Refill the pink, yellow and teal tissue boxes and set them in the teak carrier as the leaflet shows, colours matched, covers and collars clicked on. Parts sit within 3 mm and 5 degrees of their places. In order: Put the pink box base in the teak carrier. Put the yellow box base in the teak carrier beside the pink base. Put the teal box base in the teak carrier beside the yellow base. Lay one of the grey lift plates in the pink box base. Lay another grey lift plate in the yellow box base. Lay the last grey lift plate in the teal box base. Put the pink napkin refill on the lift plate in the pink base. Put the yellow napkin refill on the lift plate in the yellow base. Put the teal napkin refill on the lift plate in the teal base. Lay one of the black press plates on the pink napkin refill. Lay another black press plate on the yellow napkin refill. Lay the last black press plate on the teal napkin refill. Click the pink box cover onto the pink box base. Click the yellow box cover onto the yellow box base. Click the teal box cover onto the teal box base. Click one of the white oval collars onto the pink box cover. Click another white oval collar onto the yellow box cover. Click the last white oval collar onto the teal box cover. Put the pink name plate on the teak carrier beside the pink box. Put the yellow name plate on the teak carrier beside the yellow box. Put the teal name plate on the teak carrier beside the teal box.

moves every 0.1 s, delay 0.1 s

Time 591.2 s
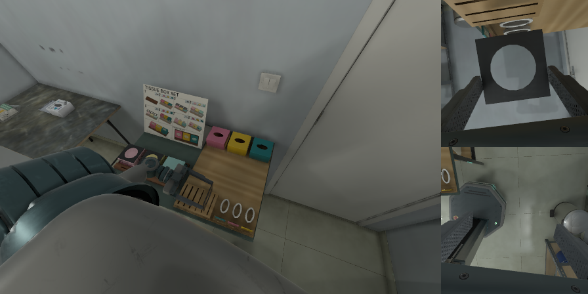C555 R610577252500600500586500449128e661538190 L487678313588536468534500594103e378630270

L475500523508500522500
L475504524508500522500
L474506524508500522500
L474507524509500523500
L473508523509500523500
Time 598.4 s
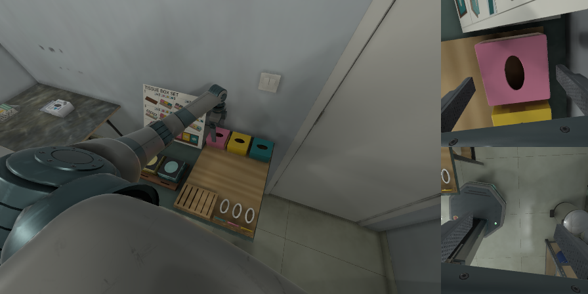C555 R610577251500600500586500449128e660538189 L497690410500600500534500594128e442621345

L499516499
L499521499
L499521500
L499518500
L499515499
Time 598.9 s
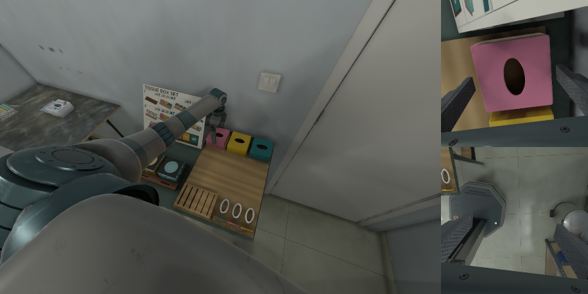C555 R610577251500600500586500449128e660538189 L497696410500600500534500594128e443623344

L500511499
L500507499
hold
hold
L499500499
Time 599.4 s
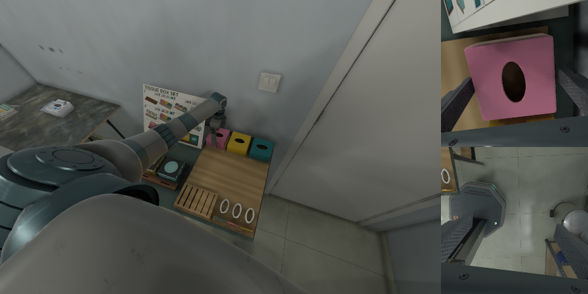C555 R610577251500600500586500449128e660538189 L497700410500600500534500594128e445624344

L499500499500500500472
hold
hold
hold
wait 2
L499490499
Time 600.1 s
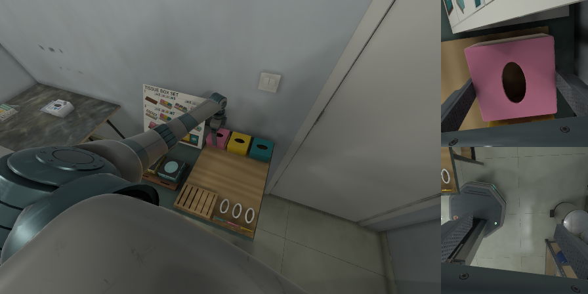C555 R610577251500600500586500449128e660538189 L497701410500600500534500594114e445624344

L498479498
L496466493e484494504
L493459484
L488459469
L483464456
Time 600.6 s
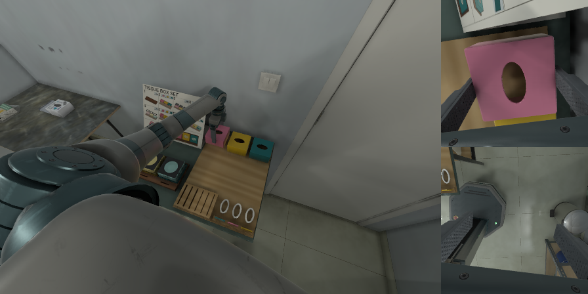C555 R610577251500600500586500449128e660538189 L496690407500600500534500594114e440622344

L478475444
L474486438
L467493438499500500500e449509471
L459496442e445504470
L449497452e440496471
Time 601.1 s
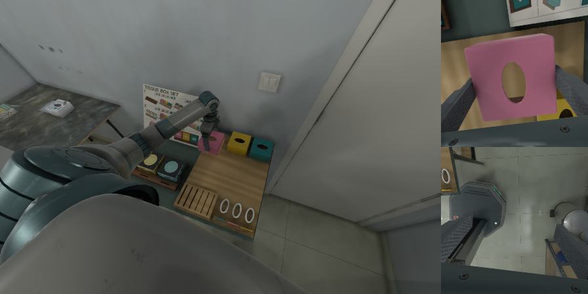C555 R610577251500600500586500449128e660538189 L487682386500600501534499594114e422627335

L441497461
L434497473
L431497481
L430497490
L429496496
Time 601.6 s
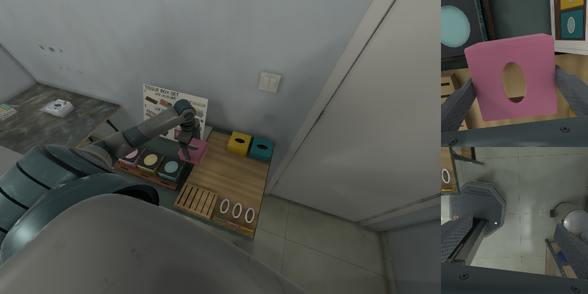C555 R610577251500600500586500449128e660538189 L466682373500600500534500594114e396622324

L429496501
L429496503
L429496504
L429495505
L429495505
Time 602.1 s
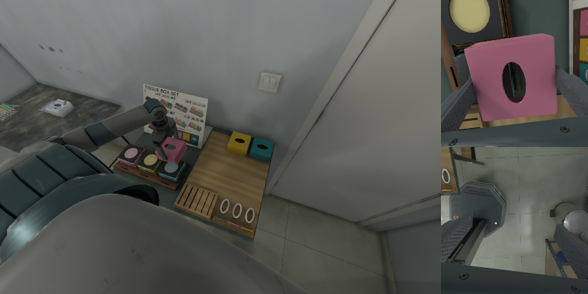C555 R610577251500600500586500449128e661538189 L434681373500600500534500594114e375607315

L429496505
L429496505
L429496505
L429496506
L430496506
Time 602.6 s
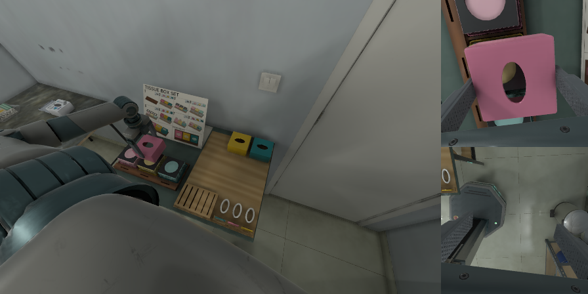C555 R610577251500600500586500449128e661538189 L406679376501600500534500594114e362591307

L430498505
L433501504e492493486
L446505503
L463508502
L480507501
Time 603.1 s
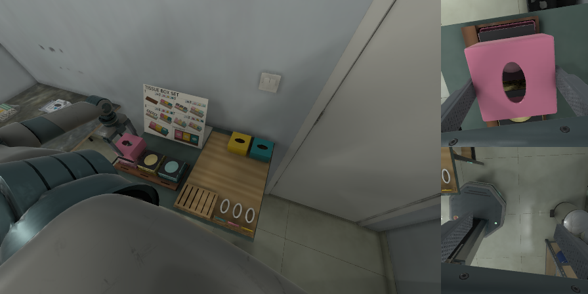C555 R611577251500600500586500449128e661538190 L380680378501600500534500594114e358587300

L492504500
hold
hold
hold
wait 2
L501498498
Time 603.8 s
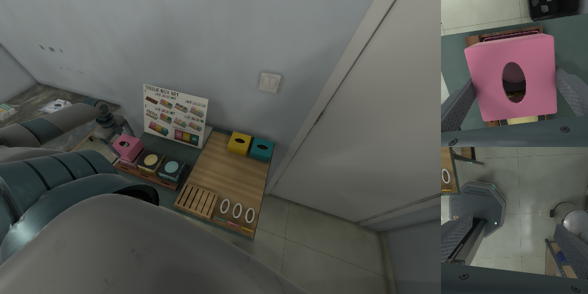C555 R610577251500600500586500449128e661538190 L376682378500600500534500594114e358587300

hold
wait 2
L500511499
L500523499
L500532499
L501531500
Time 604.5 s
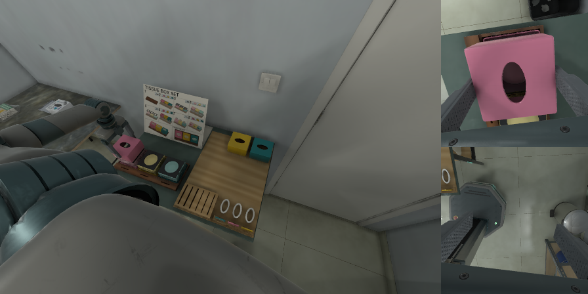C555 R610577251500600500586500449128e661538190 L376685378500600499534501594114e358588301

L500527499
L500522499
L500516499
L500512499
L500508499
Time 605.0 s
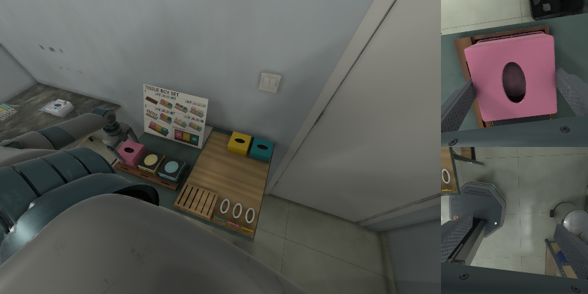C555 R610577251500600500586500449128e661538189 L376696378500600500534500594114e362595302

L500507499
L500506498
L501507498
L500508497
L500510497
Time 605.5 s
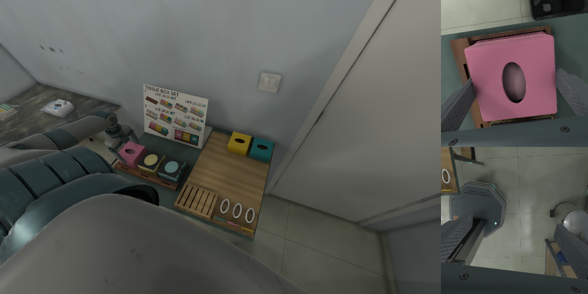C555 R610577251500600500586500449128e661538190 L376699378500600500534500594114e363597302

L500512497
hold
L500512497
L500511497
L500508497
L501504497
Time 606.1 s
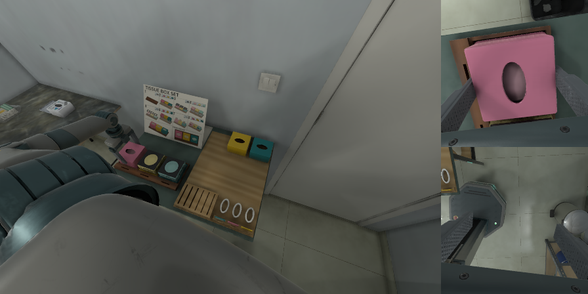C555 R611577252500600500586500449128e660538191 L376700379499600500534500594114e363598304

L501501498
L501499498
L501498498
L501499498500500499512
hold
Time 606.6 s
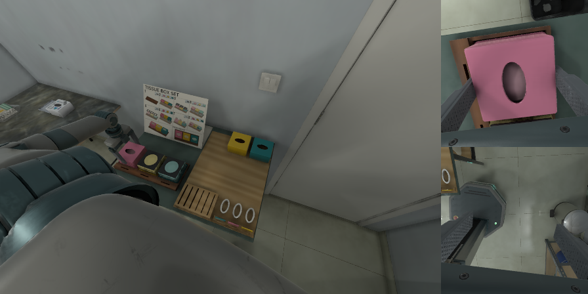C555 R611577252500600500586500449128e661538190 L376699378500600500534500594114e363597302

hold
hold
hold
hold
hold
hold
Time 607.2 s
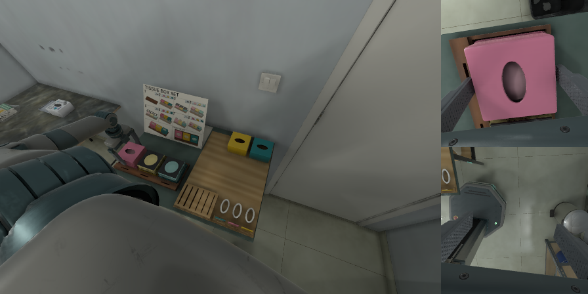C555 R610577251500600500586500449128e661538190 L377699378500600500534500594126e363597302

L500489499
L501479499
L505466499e489476500
L513460499
L531463498
L548471497500500500500
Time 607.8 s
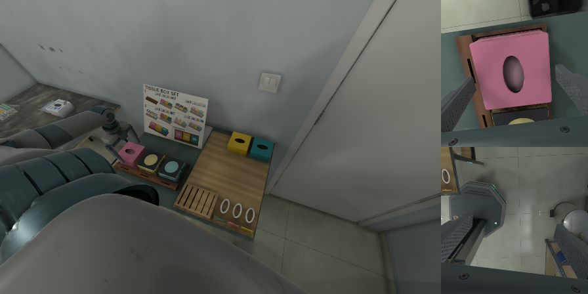C555 R610577251500600500586500449128e661538190 L378691378500600500534500594126e360591301

L562483496
L568492496
L571497497
L571499497
L572500497
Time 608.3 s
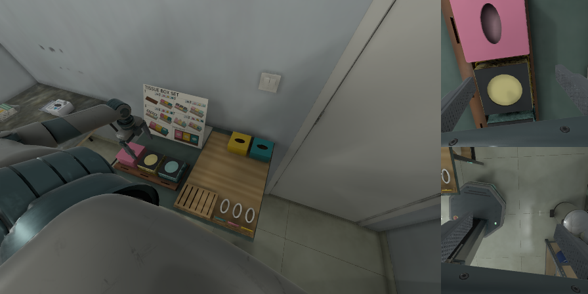C555 R611577252500600500586500449128e661538190 L398684378500600500533500594126e362591306

L572500497
L572500497
L572499497
L572500498
L572500499
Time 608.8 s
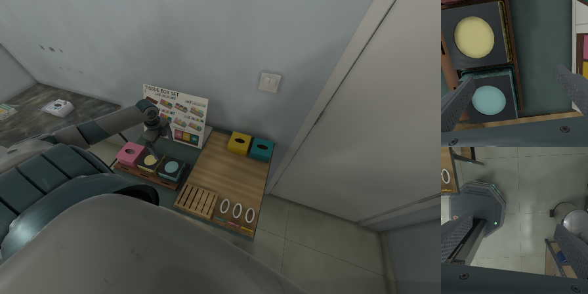C555 R610577251500600500586500449128e661538190 L430684377500600500533500594126e373604314

L572500501
L572500503
L572500505
L571500508
L571500510
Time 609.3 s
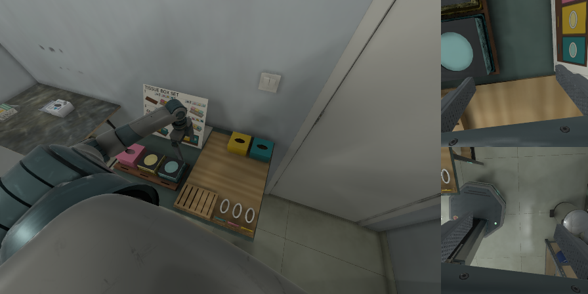C555 R610577251500600500586500449128e661538189 L456685377500600500533500594126e393620323

L570500513
L570500515
L569500518
L568500520
L567499522e568499524
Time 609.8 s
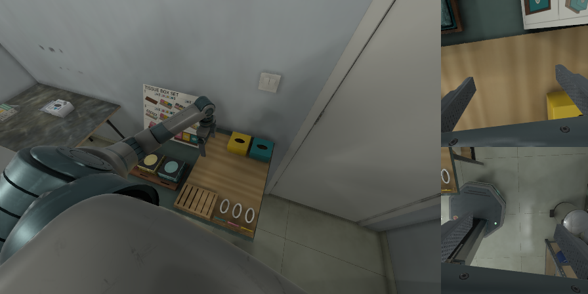C555 R610577251500600500586500449128e660538189 L487686383500600499534501594126e420628332

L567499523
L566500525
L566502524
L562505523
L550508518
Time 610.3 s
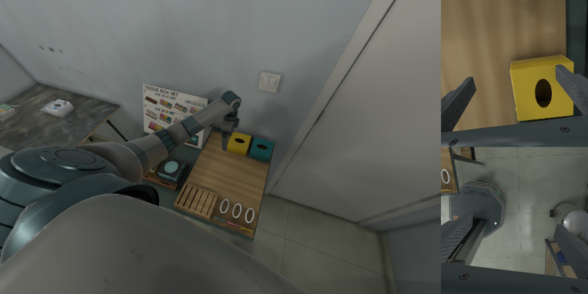C555 R610577251500600500586500449128e660538189 L514686393500600499533501594126e448627341

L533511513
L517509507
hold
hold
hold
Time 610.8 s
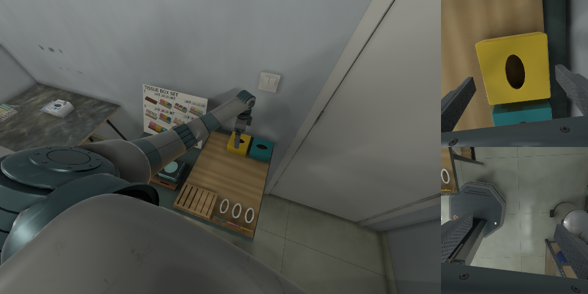C555 R610577251500600500586500449128e660538189 L528690398500600499534501594126e463623343

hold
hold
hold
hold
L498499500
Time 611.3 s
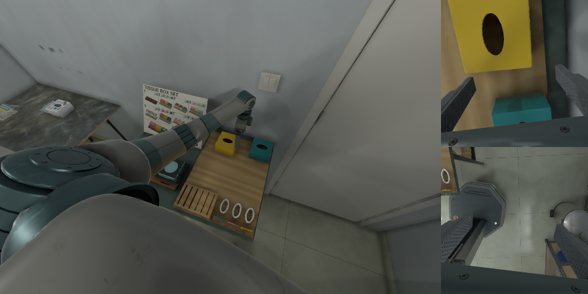C555 R610577251500600500586500449128e660538189 L529690398500600500534500594126e463623343

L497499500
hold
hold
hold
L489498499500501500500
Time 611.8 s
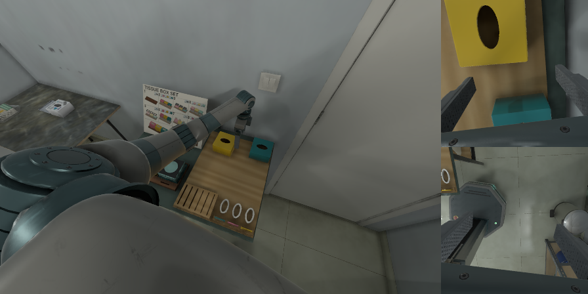C555 R610577251500600500586500449128e660538189 L528690399500600500534500594126e463623343

L477497499500502500500
L459497499500503500500
L446499499500504500500e453503499
L447501499500504500500
L458504499
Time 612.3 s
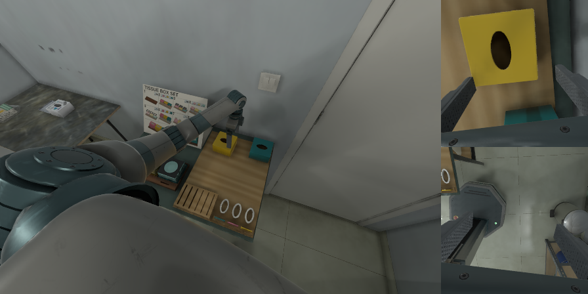C555 R610577251500600500586500449128e660538189 L518689399500600500536500593126e453625343

L475510499
L488517499
L496521500
L499521499
L499518499
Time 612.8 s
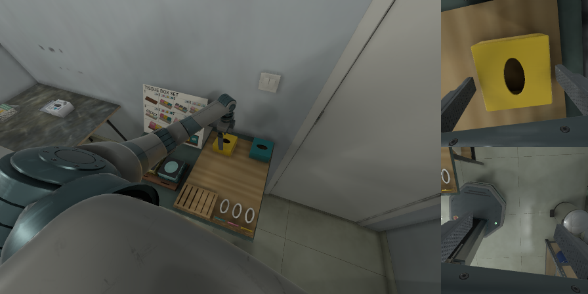C555 R610577251500600500586500449128e660538189 L508694398500600500539500592126e444626341

L499514499
L499510499
L499507499
hold
hold
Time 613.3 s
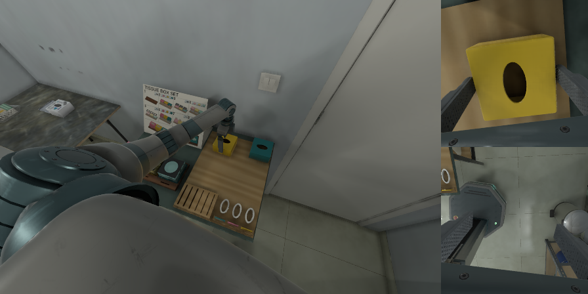C555 R610577251500600500586500449128e660538189 L508700398500600500538500592126e446628340

hold
L499499500500501500474
hold
hold
hold
hold
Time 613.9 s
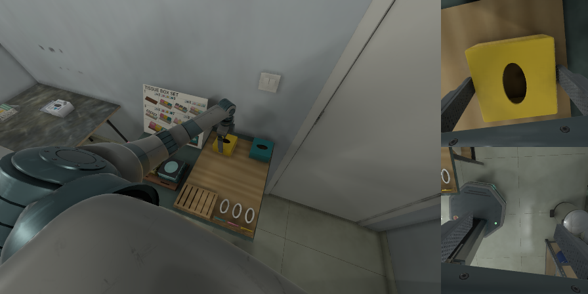C555 R610577251500600500586500449128e660538189 L507701398500600500539500592126e446628340

hold
hold
hold
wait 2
L499490499
L498480498
